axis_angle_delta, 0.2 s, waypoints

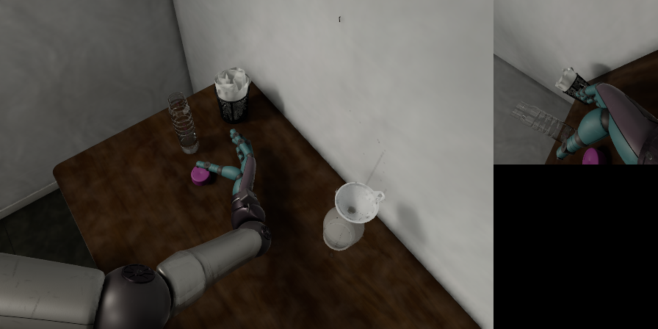R 606 90 98, -25 97 -2, 97 25 -4, 96, tips 15 -12 123, 21 106 124, 4 106 125, -13 107 122, -27 101 104. Camera 408 -361 851, 26 43 -86, 83 -56 -3

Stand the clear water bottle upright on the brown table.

position: 0.4 -1.4 -0.3; thumb: 0.0 0.0 0.0; index: 0.0 0.0 0.0; middle: 0.0 0.0 0.0; little: 0.0 0.3 -0.2
